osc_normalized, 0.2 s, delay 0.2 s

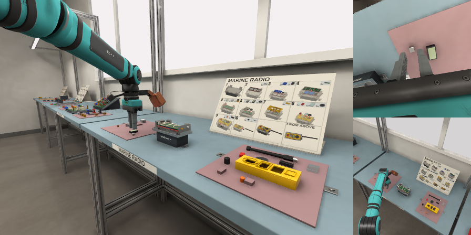R 593 421 44, 1 0 -100, 3 100 0, 23. Camera 277 -254 216, 64 75 -18, 76 -65 -1

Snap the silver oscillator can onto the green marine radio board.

[0.002, -0.001, -0.053, 0.000, 0.000, 0.000, 0.58]
